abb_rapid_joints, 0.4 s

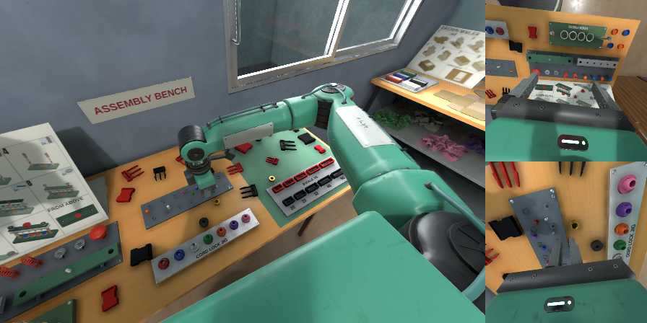R joints 85 30 -96 113 83 -84 -9, 482 -65 57, -2 0 -100, -100 -6 2, 14. L joints 101 82 -74 127 -71 111 -132, 386 401 286, -1 0 -100, 0 100 0, 110. Torso joints 560. Base. Camera 126 -32 570, 61 -28 -74, -42 -91 0
T_ROB_R: MoveAbsJ [85.1,29.5,-96.0,113.3,83.4,-84.2,-9.1], vmax, fine, tool0;
T_ROB_R: g_MoveTo 14.3;
T_ROB_L: MoveAbsJ [101.0,82.4,-73.6,126.8,-71.3,110.8,-131.9], vmax, fine, tool0;
T_ROB_L: g_MoveTo 110.0;
Set_torso [560.1];
Set_base [0.0,0.0,0.0];

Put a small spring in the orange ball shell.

T_ROB_R: MoveAbsJ [84.6,30.0,-97.3,108.9,82.3,-82.1,-13.6], vmax, fine, tool0;
T_ROB_L: MoveAbsJ [101.1,82.4,-73.5,126.8,-71.1,110.9,-131.8], vmax, fine, tool0;
Set_torso [559.2];
